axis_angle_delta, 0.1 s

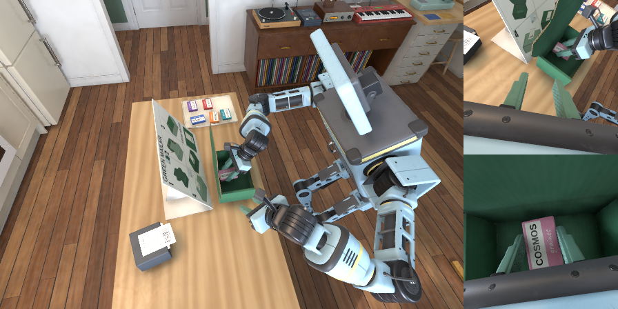R 609 0 56, 56 6 -83, 11 -99 0, 49. L 581 247 241, 35 -66 -66, -88 -47 0, 40. Base. Camera 708 574 933, -12 -60 -79, -98 18 1

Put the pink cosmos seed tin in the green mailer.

right position: 0.3 0.0 -2.3; rotation: 0.03 1.00 -0.09 0.1; gripper: 4.3
left position: 0.0 0.0 0.0
base: 0.0 0.0 0.0
